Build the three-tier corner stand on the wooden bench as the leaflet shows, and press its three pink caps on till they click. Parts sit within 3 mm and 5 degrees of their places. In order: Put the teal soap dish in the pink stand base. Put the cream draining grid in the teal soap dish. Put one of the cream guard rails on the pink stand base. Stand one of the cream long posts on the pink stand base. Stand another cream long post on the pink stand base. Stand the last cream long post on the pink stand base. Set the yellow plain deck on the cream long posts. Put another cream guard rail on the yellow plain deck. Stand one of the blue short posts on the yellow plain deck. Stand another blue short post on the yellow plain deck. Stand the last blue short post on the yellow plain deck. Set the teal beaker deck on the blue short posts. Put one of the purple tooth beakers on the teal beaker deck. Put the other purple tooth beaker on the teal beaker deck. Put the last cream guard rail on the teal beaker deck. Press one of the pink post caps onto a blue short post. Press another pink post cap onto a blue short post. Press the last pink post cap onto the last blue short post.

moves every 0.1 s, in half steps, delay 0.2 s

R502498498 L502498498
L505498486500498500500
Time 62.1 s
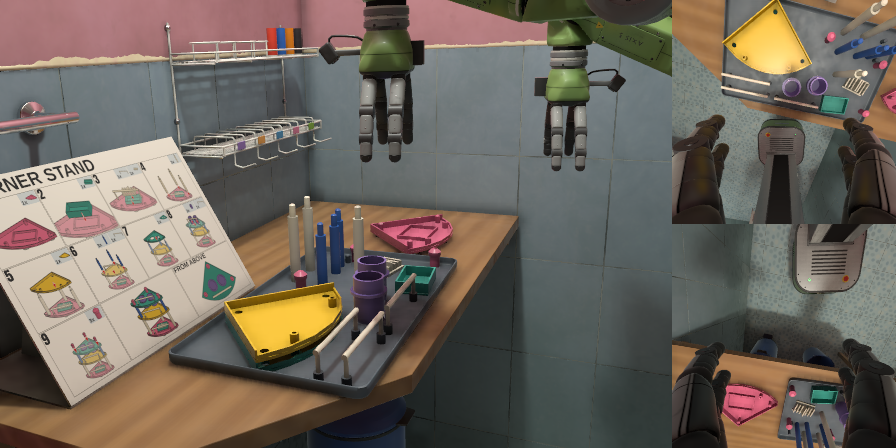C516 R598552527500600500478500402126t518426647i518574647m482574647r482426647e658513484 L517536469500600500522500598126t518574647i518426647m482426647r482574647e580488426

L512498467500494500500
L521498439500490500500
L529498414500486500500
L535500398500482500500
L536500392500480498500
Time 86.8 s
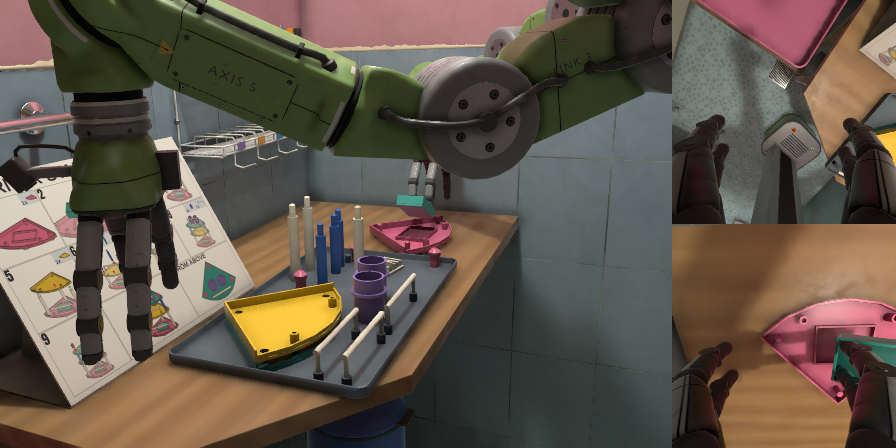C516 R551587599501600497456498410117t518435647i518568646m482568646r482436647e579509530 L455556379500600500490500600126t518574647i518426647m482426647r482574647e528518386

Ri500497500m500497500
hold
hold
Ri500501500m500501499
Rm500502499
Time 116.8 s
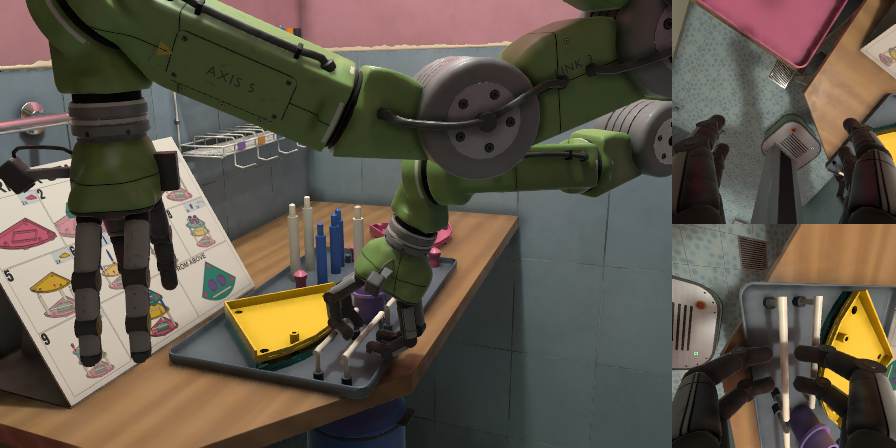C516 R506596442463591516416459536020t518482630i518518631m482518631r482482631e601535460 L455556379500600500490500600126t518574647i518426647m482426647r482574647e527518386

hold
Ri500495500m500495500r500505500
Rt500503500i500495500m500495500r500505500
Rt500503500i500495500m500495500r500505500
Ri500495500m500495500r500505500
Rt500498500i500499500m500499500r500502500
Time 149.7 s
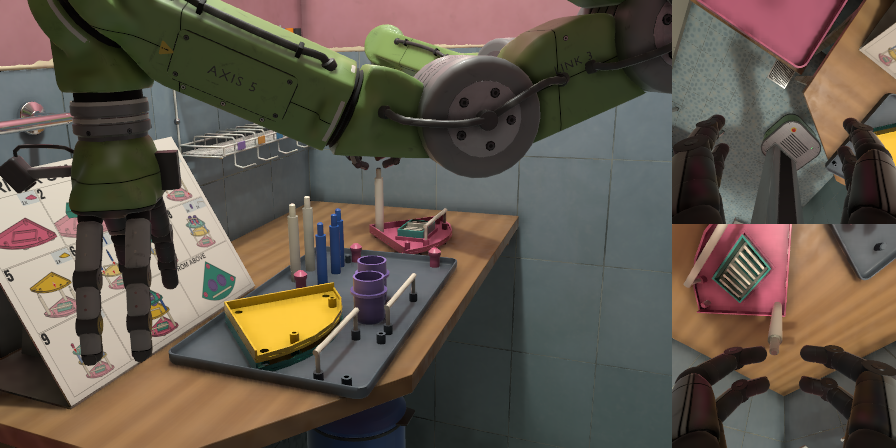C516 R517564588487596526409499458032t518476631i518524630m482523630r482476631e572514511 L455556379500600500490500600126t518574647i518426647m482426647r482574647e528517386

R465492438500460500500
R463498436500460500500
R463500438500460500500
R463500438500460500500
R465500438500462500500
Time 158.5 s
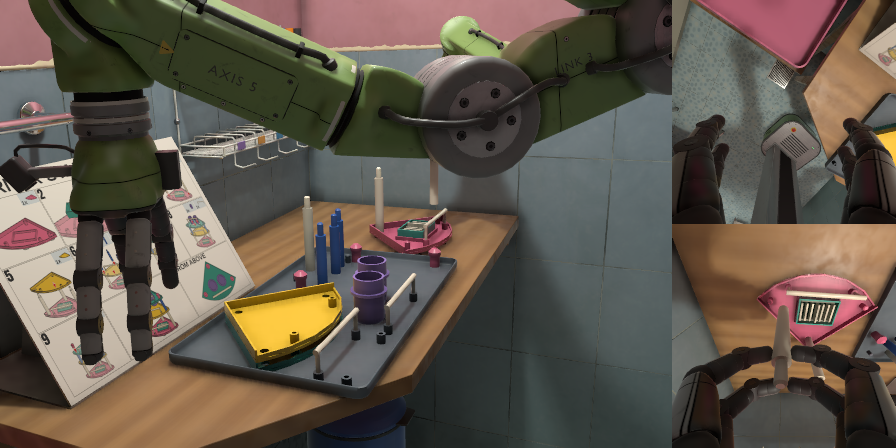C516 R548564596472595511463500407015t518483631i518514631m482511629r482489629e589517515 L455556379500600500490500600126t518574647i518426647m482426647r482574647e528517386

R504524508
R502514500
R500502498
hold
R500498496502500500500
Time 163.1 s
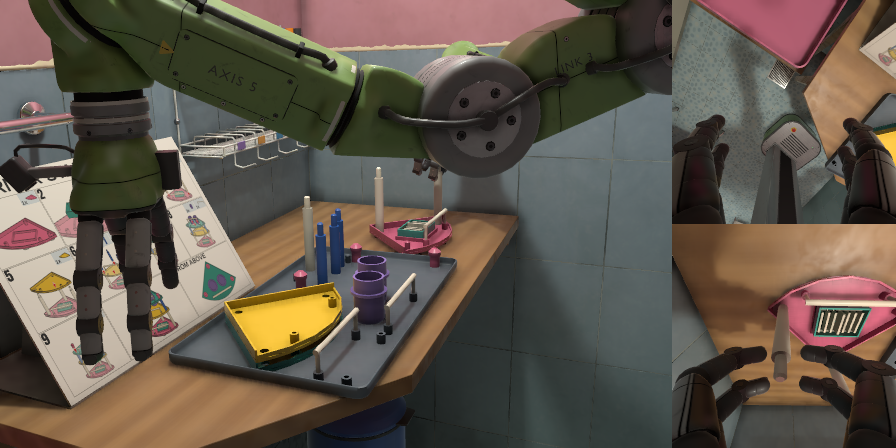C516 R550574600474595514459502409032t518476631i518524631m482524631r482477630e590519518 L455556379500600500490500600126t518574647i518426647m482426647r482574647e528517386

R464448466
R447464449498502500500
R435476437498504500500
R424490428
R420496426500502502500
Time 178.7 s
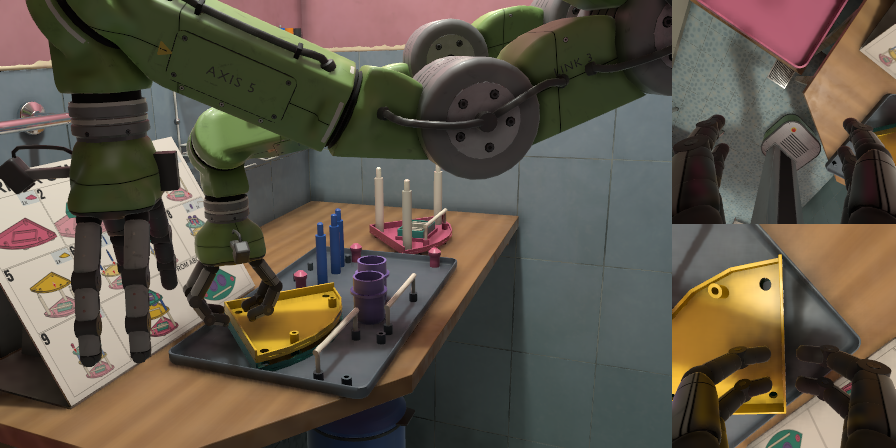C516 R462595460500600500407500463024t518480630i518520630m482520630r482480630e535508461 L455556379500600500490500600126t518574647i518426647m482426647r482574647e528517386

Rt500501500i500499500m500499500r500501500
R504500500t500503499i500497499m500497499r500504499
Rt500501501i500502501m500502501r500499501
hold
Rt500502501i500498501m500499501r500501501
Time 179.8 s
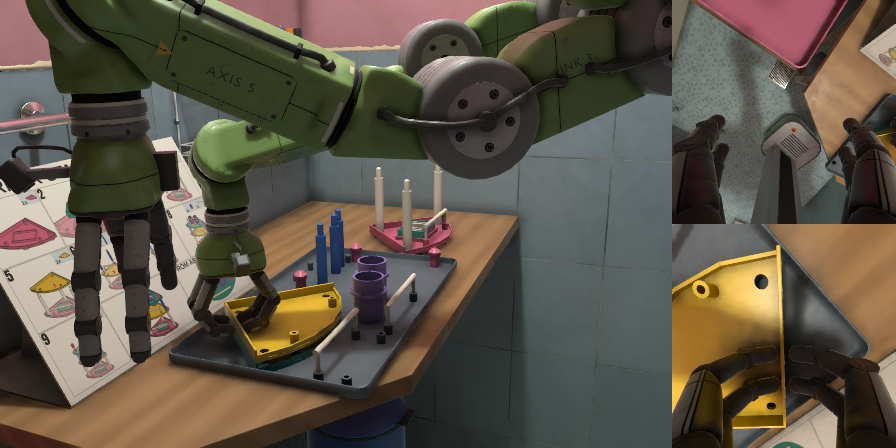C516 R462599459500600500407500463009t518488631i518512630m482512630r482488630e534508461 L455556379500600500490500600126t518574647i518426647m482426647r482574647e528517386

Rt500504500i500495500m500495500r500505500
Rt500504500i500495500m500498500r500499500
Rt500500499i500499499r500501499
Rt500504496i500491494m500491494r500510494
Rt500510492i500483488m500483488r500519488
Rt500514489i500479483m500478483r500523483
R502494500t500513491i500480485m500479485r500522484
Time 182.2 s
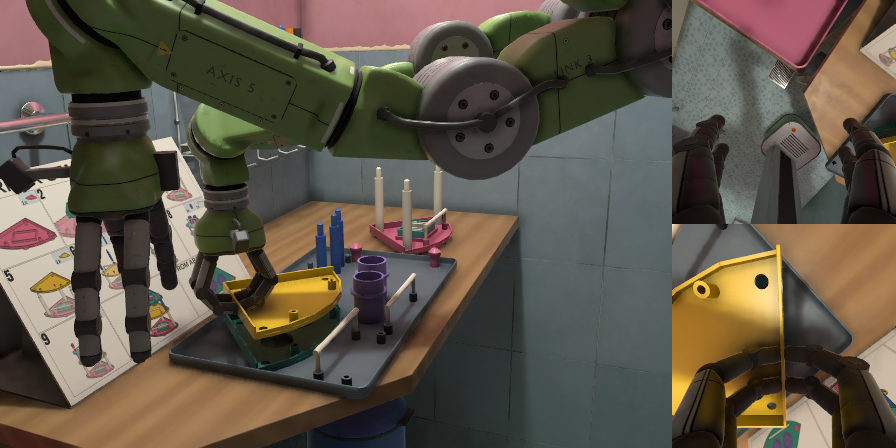C516 R462591459500600500407500463000t518492630i518506630m482507630r482492630e537508461 L455556379500600500490500600126t518574647i518426647m482426647r482574647e528518386

R506468504
R511450511
R517440523
R526432545
R537432564
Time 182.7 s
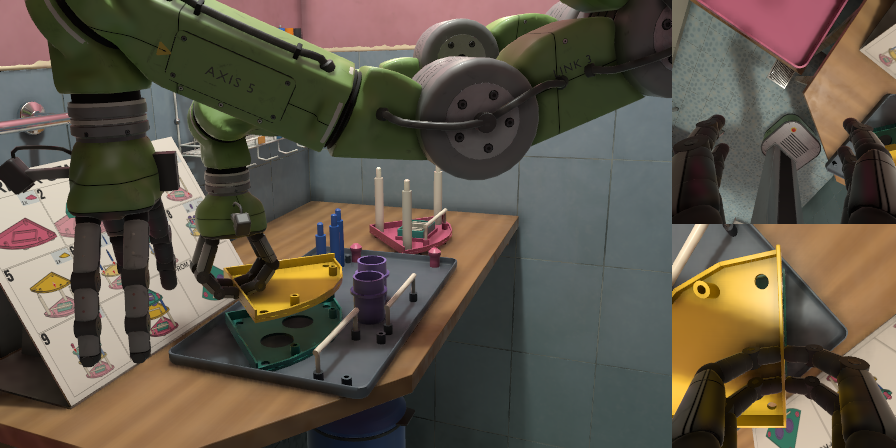C516 R463584461499600500407499463000t518492630i518506630m482507630r482492630e539508462 L455556379500600500490500600126t518574647i518426647m482426647r482574647e528518386

R544438578
R549444586502502496500
R551452589e532498536
R553458593
R553466595500502498500
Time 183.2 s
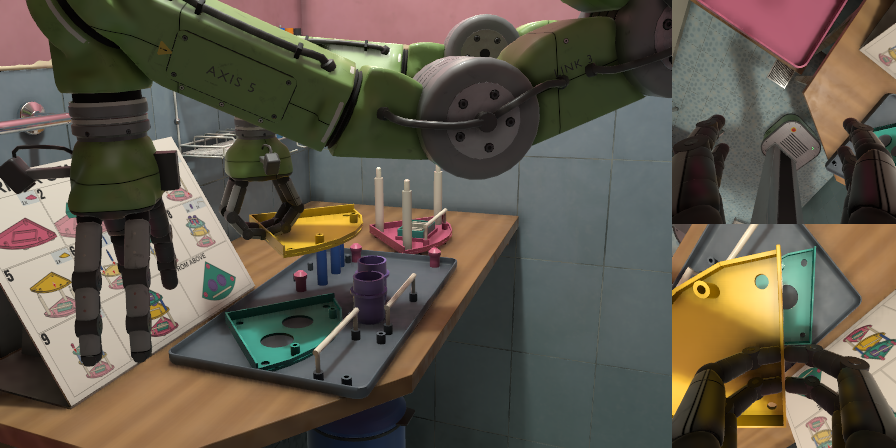C516 R471570476499600500407499463000t518492630i518506630m482507630r482492630e549507469 L455556379500600500490500600126t518574647i518426647m482426647r482574647e528518386

R555472597
R555478597
R555482597502502498500
R555484597
R555488597500502498500
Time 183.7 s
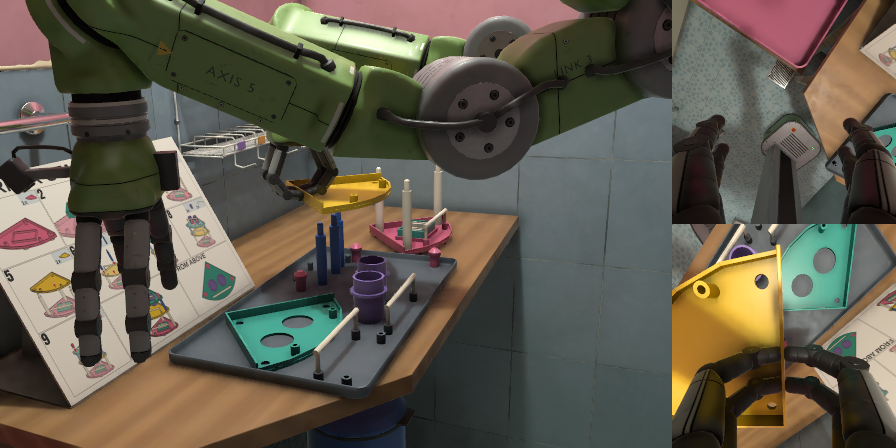C516 R485561503499600500407500465000t518492630i518506630m482507630r482492630e558507478 L455556379500600500490500600126t518574647i518426647m482426647r482574647e528518386

R555490599
R555494597502502498500
R555494597502502498500
R555496597502502498500
R555498597
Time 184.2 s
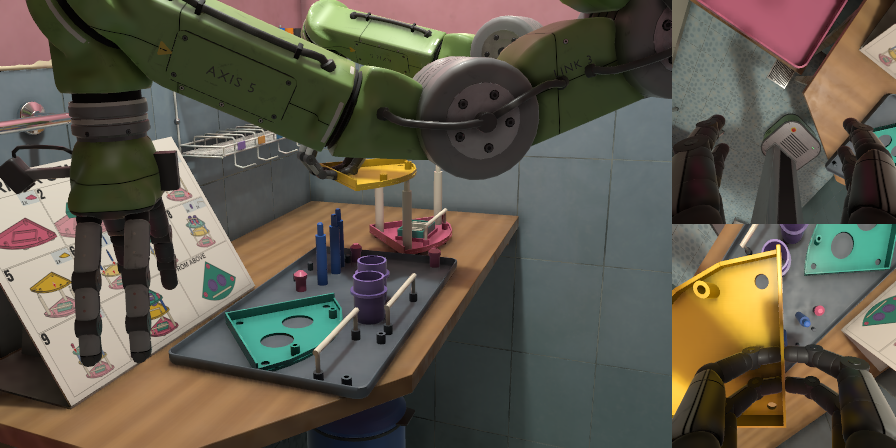C516 R499559528500600500406500466000t518492630i518506630m482507630r482492630e564507488 L455556379500600500490500600126t518574647i518426647m482426647r482574647e528518386

R555500595
R555498597502502500500
R555500595
R551500587502502498500
R546502578502502498500
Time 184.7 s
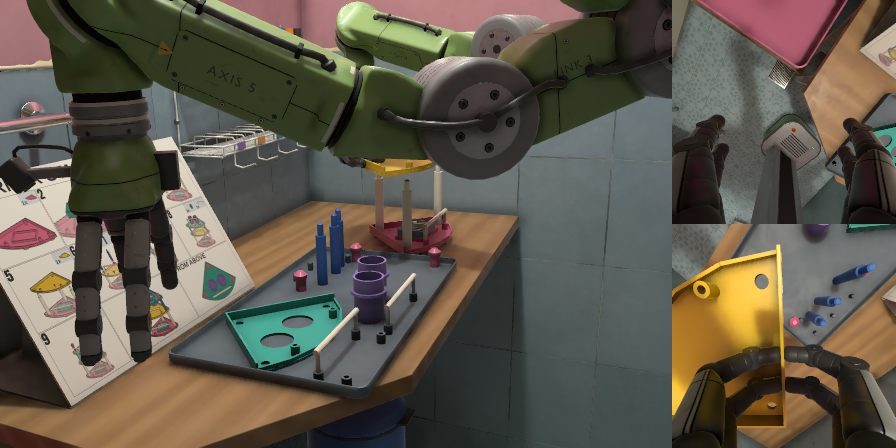C516 R513559554501600500406501467000t518492630i518506630m482507630r482492630e567506499 L455556379500600500490500600126t518574647i518426647m482426647r482574647e528518386

R538502566
R531506550
R518512529
R509518510t500512493r500523483
R504512502
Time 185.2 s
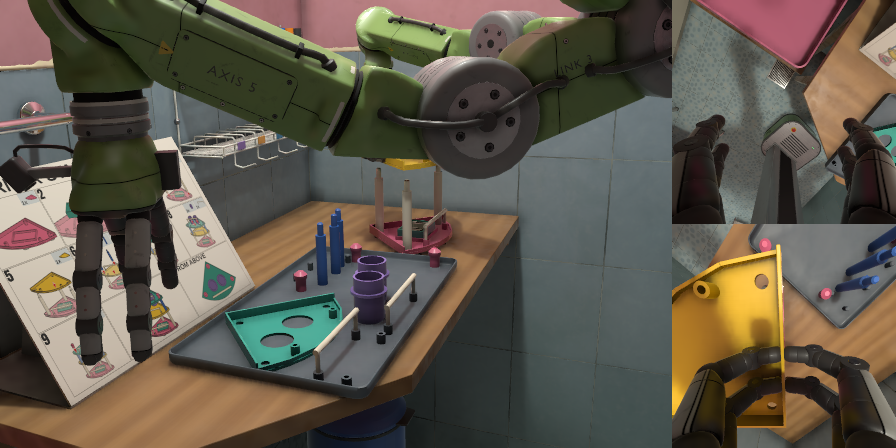C516 R522561572502600500405501468000t518492630i518506630m482507630r482492630e569504510 L455556379500600500490500600126t518574647i518426647m482426647r482574647e528518386

hold
R500498498
hold
hold
Re500512500
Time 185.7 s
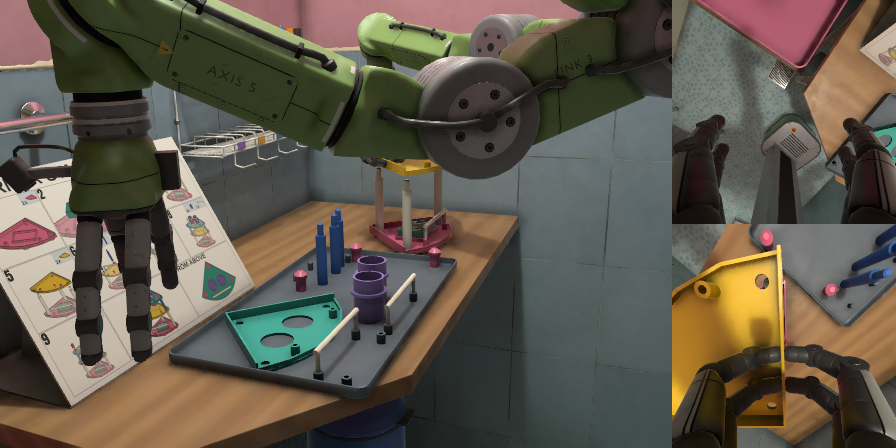C516 R523563572501600501405501468000t518493630i518507630m482507630r482492630e569505511 L455556379500600500490500600126t518574647i518426647m482426647r482574647e528518386

hold
hold
R500504496
R498508496500500498500
R500510496
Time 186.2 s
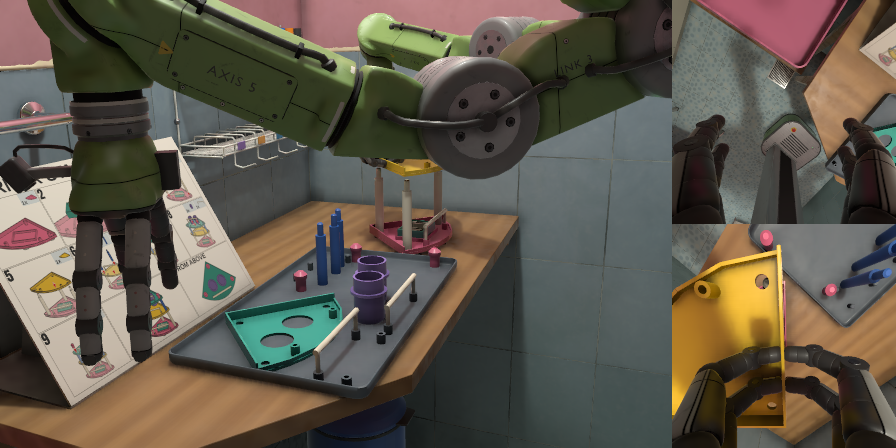C516 R523563572501600501405501468000t518493630i518507630m482507630r482492630e569506511 L455556379500600500490500600126t518574647i518426647m482426647r482574647e528518386

R500506498
R502508498
R502508498
R502512498
R502516498
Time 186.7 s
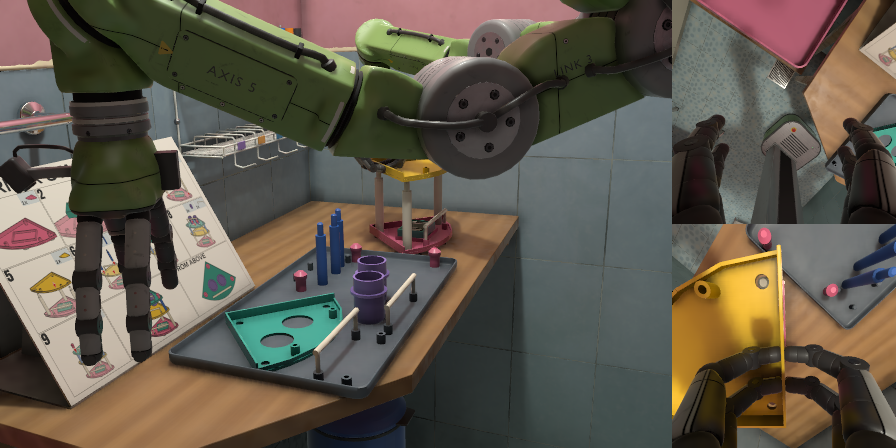C516 R522566572502600500405502468000t518493630i518507630m482507630r482492630e569507511 L455556379500600500490500600126t518574647i518426647m482426647r482574647e528518386

R502518500
R502518498
R502512498
R502508498
hold
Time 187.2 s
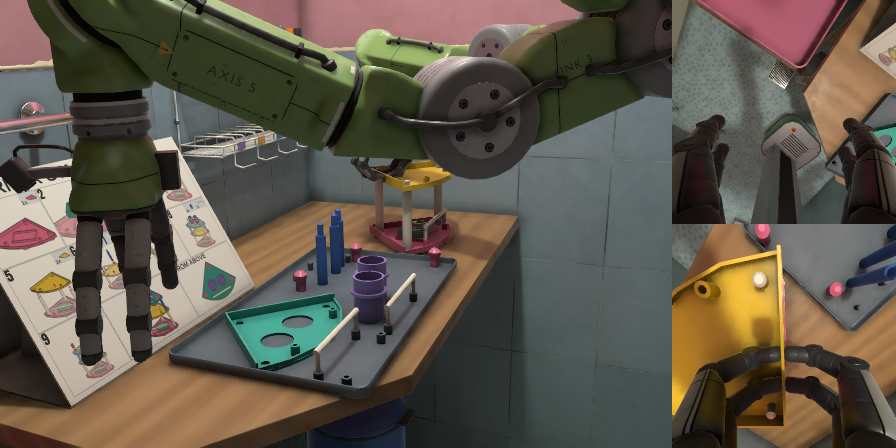C516 R522571572502600500405502468000t518493630i518507630m482507630r482492630e569509511 L455556379500600500490500600126t518574647i518426647m482426647r482574647e528518386

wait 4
R500500498
hold
hold
hold
Rt500506496i500488493m500488492r500513492
Rt500500501i500499500m500499500r500501500
Rt500499500i500501500m500501500r500499500
Rt500498500i500502500m500502500r500498500
Rt500498500i500502500m500502500r500498500
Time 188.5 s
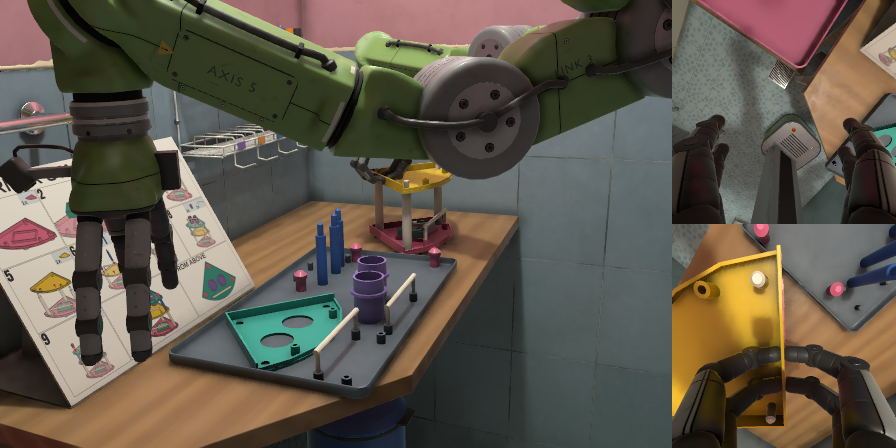C516 R522571572502600501405502468000t518492631i518507631m482507631r482492631e569509511 L455556379500600500490500600126t518574647i518426647m482426647r482574647e528518386

Rt500497500i500503500m500503500r500497500
Rt500491500i500509500m500509500r500491500
Rt500489500i500509500m500509500r500489500
Rt500489500r500489500
Rt500492501r500492500
Rr500495501
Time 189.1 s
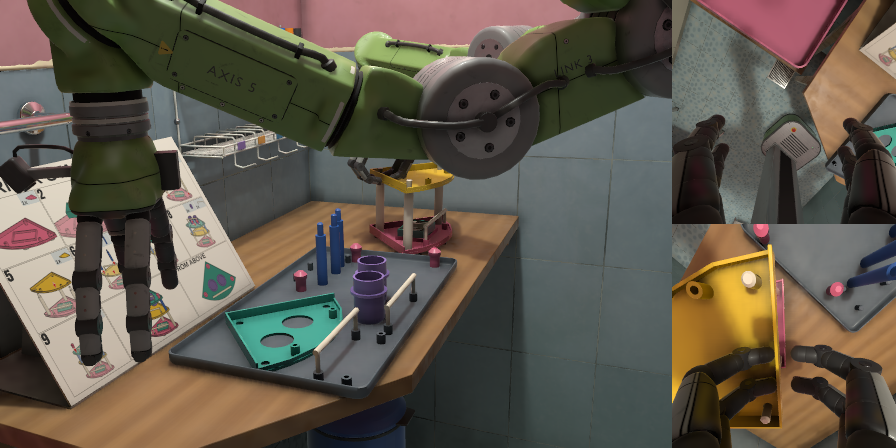C516 R522572572502600501405502468018t518482630i518516631m482516630r482483630e569509511 L455556379500600500490500600126t518574647i518426647m482426647r482574647e528518386

hold
R502494500t500499501r500499501
R502482498t500504501r500503501
R499468490500502502500t500505499i500497498m500497498r500503499
R497462474498504504500t500508498i500492497m500492497r500507497e505496486
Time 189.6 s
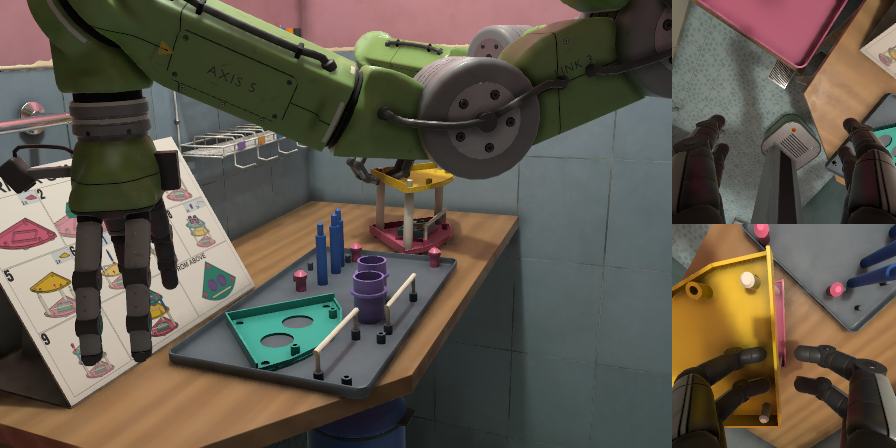C516 R522571572502600501405502468025t518476631i518518631m482518631r482477630e569509511 L455556379500600500490500600126t518574647i518426647m482426647r482574647e528518386

R493464452498508506500t500501500i500500501m500500501r500501500e508506472
R488474431498512506500t500502499i500498499m500498499r500504499
R485486413496514508500t500499501i500505502m500505502r500500502
R483492399496516508500m500503501r500500501
R482498393497518510500
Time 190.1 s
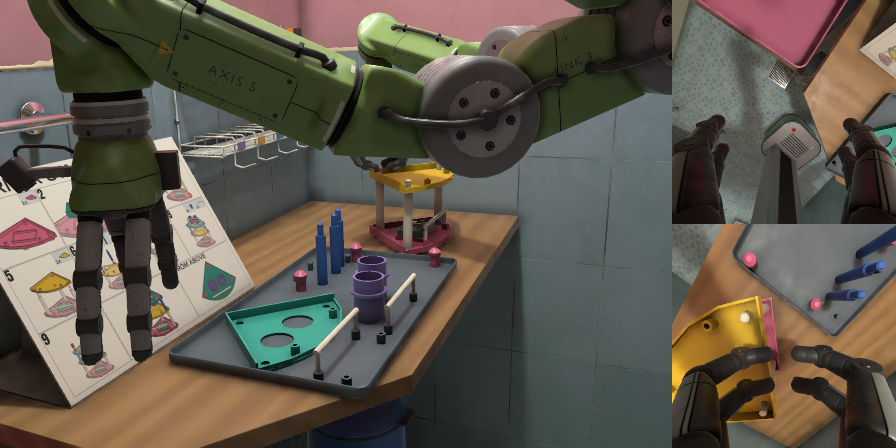C516 R520563561498600500403498475016t518483630i518515630m482515629r482482629e571510505 L455556379500600500490500600126t518574647i518426647m482426647r482574647e528517386

R480502391497518510500
R480508391495518510500
R480512391495518510500
R480516391497518510500
R480516391499518512500
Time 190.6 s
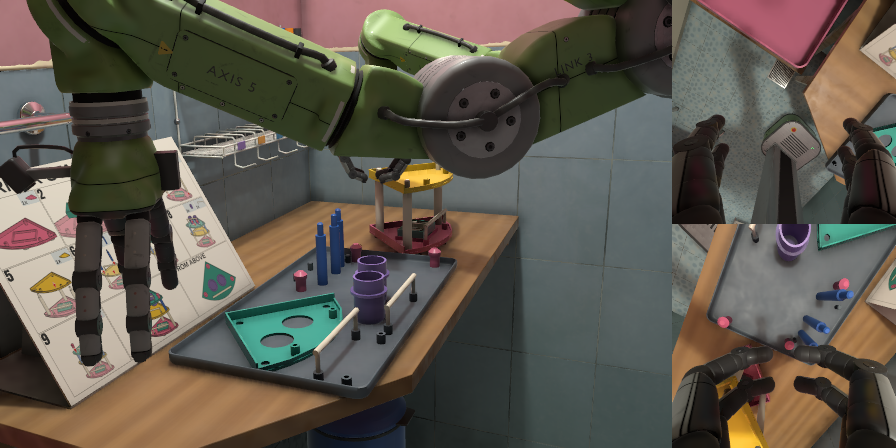C516 R514563534489599500401489490020t518482630i518518631m482518631r482482630e579515487 L455556379500600500490500600126t518574647i518426647m482426647r482574647e528517386

R480518391499518512500
R482522393499518512500e538524454
R482524393499516510500
R482522395499516510500
R480524395499518512500
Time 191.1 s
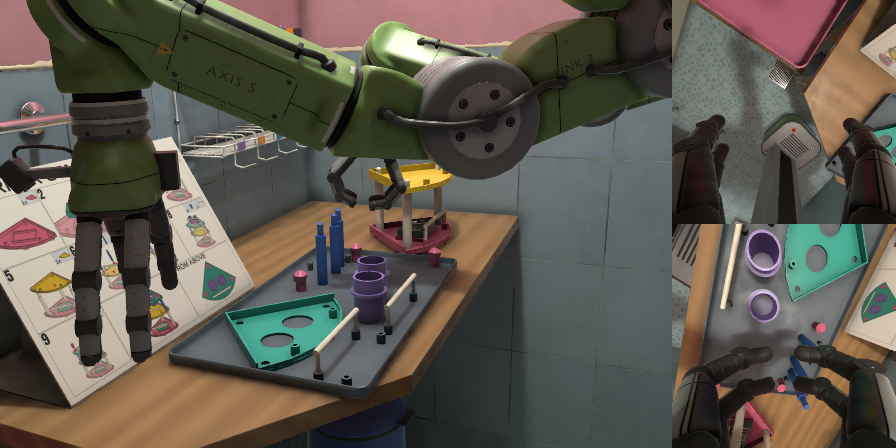C516 R508568506479598502402479506020t518482630i518518631m482518631r482482630e589520472 L455556379500600500490500600126t518574647i518426647m482426647r482574647e528518386

R482526395499518512500
R482526395501516512500
R482526395501516512500
R482528395501516510500
R482526397501516510500
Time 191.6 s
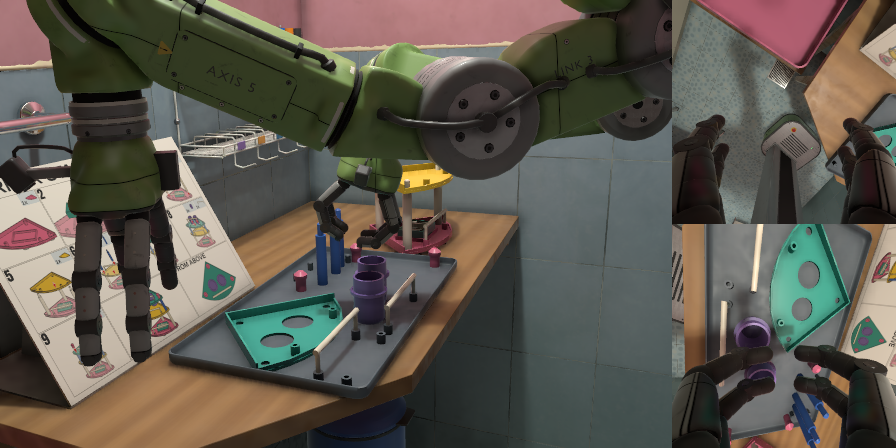C516 R503574482472596506406471519020t518482630i518518631m482518631r482482630e597524465 L455556379500600500490500600126t518574647i518426647m482426647r482574647e527518386

R483526401503516510500
R483524409503516510500
R486522421501512510500
R491520436500510508500
R496522456500506506500
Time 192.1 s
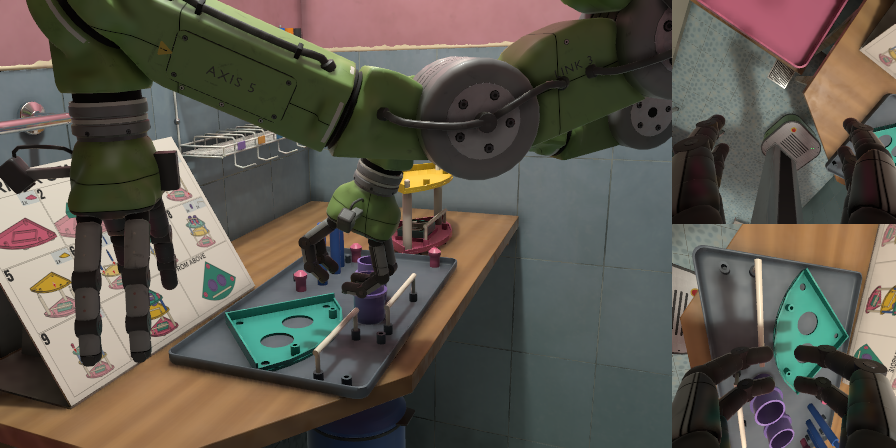C516 R498582454465592514414462533020t518482630i518518631m482518631r482482630e596526461 L455556379500600500490500600126t518574647i518426647m482426647r482574647e527518386

R499522476
R501518490
R502508498500500500500
hold
hold
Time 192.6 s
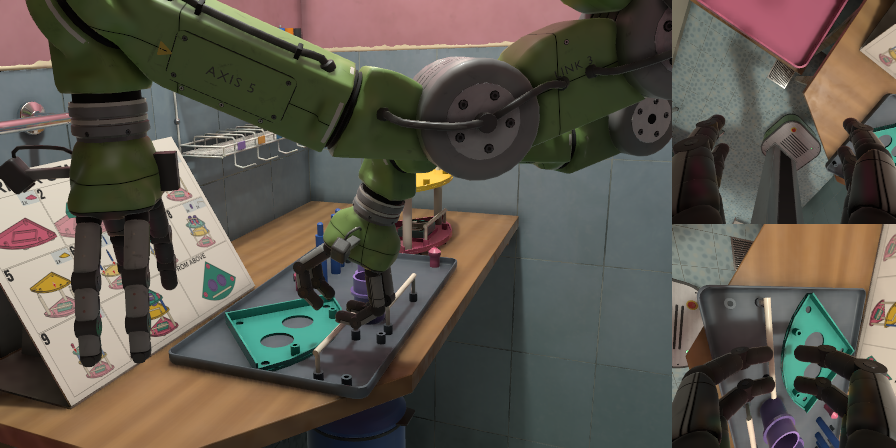C516 R496587446462591516416459536020t518482630i518518631m482518631r482482630e594528459 L455556379500600500490500600126t518574647i518426647m482426647r482574647e527518386

hold
hold
hold
R502498502
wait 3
R504504494
R503510490
R504518492
R502524498
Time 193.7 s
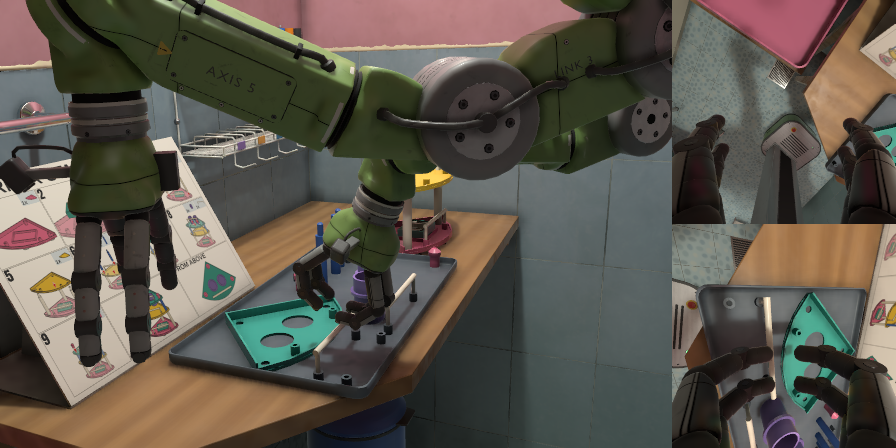C516 R496587446462591516416459536020t518482630i518518631m482518631r482482630e593528459 L455556379500600500490500600126t518574647i518426647m482426647r482574647e527518386

R502528500
R502526500
R502520500
R504514502
R504506502
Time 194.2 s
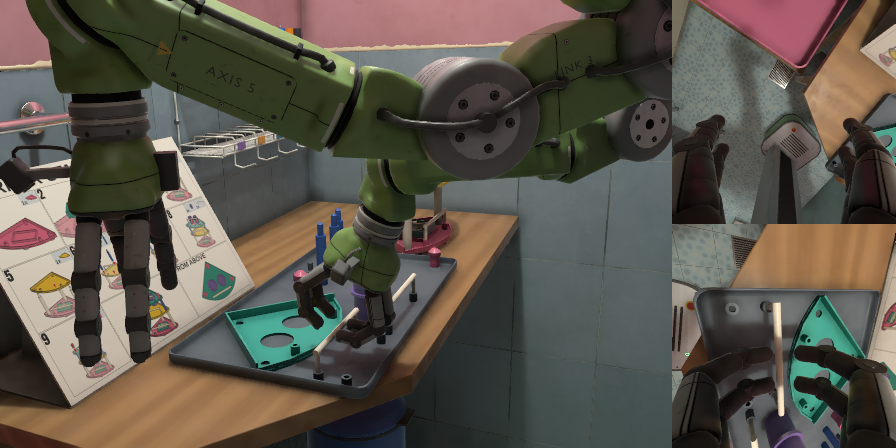C516 R496593444463591516416459536020t518482630i518518631m482518631r482482630e593530458 L455556379500600500490500600126t518574647i518426647m482426647r482574647e527518386

hold
R502500500
hold
Rt500503500i500497500m500497500r500503500
Rt500506500i500495500m500495500r500505500
Ri500495500m500495500
Rt500504500i500495500m500495500r500505500
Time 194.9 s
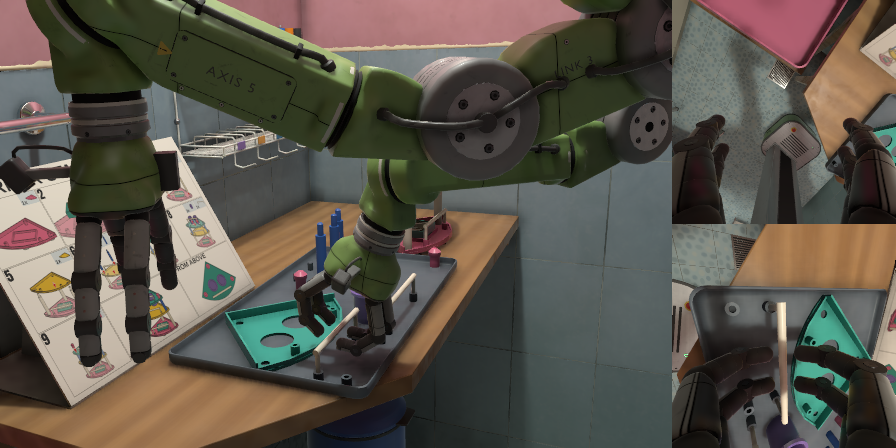C516 R496596445462591516416459536020t518482630i518518631m482518631r482482630e593530458 L455556379500600500490500600126t518574647i518426647m482426647r482574647e527518386

Rt500503500i500495500m500495500r500505500
Ri500495500m500495500r500505500
Rt500503500i500495500m500495500r500505500
Rt500500499i500498499m500498499r500502499
Rt500501498i500495497m500495497r500505497
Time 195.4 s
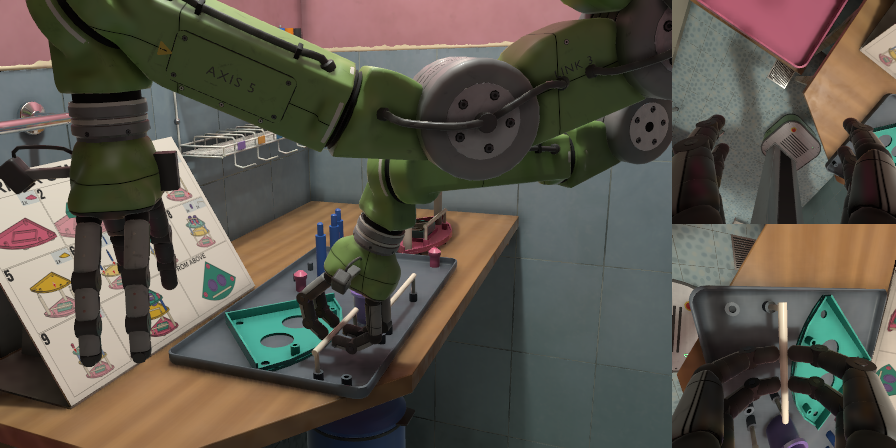C516 R496596445462591516416459536006t518489631i518511631m482511631r482489631e593530458 L455556379500600500490500600126t518574647i518426647m482426647r482574647e527518386

Rt500502497i500494495m500494495r500506495
Rr500506496
R502494500i500495497m500495497
R502488500i500496498
R504478500t500502499
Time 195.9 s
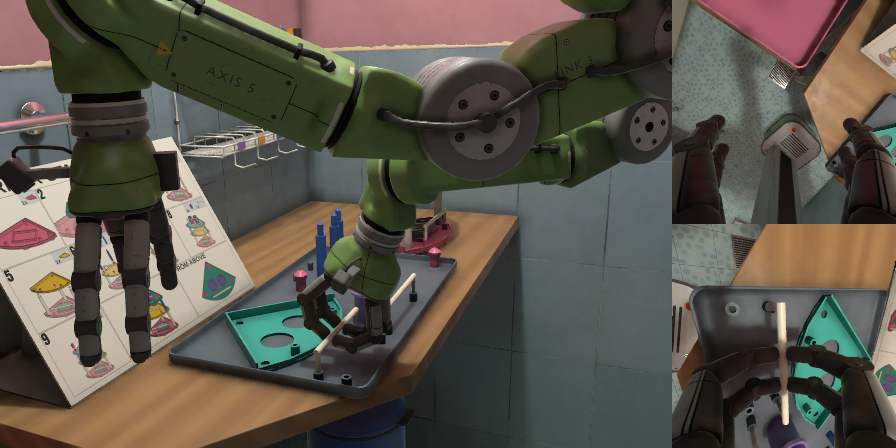C516 R496596445463591516416459536004t518489629i518509630m482509630r482490630e593530458 L455556379500600500490500600126t518574647i518426647m482426647r482574647e527518386

R504468500
R502462500
R502464500
R502478502
hold
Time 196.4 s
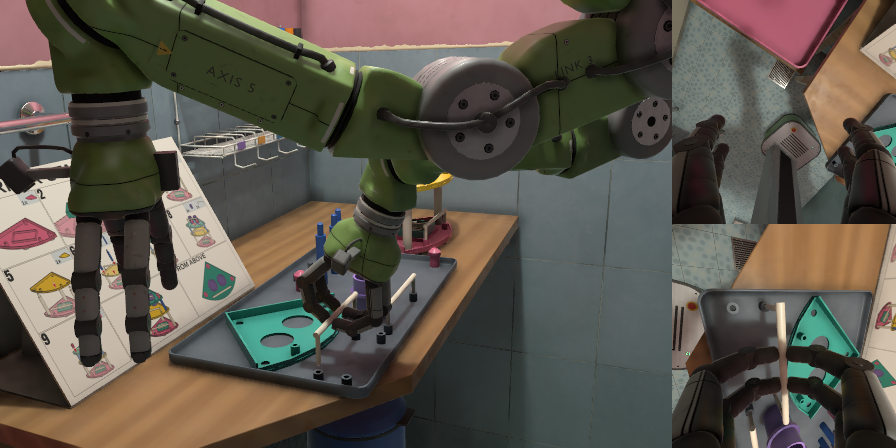C516 R496589444462591516416459536004t518489629i518509630m482510630r482490630e593529458 L455556379500600500490500600126t518574647i518426647m482426647r482574647e527518386

hold
hold
R502486502
R504470506t500501500i500498499m500497498r500504498
R507454518m500497499
R510446534500502500500i500499499r500503498
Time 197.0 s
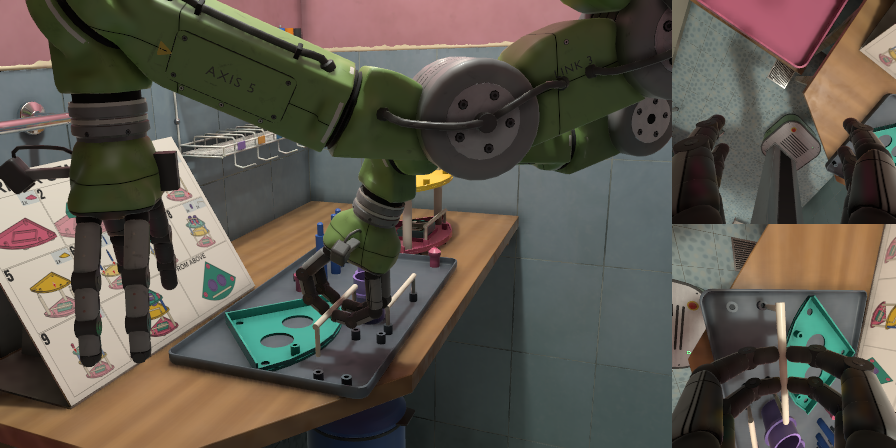C516 R496586445462591516416459536004t518489629i518509630m482510630r482490630e593528458 L455556379500600500490500600126t518574647i518426647m482426647r482574647e527518386

R515442557t500501500m500497499
R518440579500502500500i500499500r500502499
R521444593m500498499
R521450599500502500500
R524456603
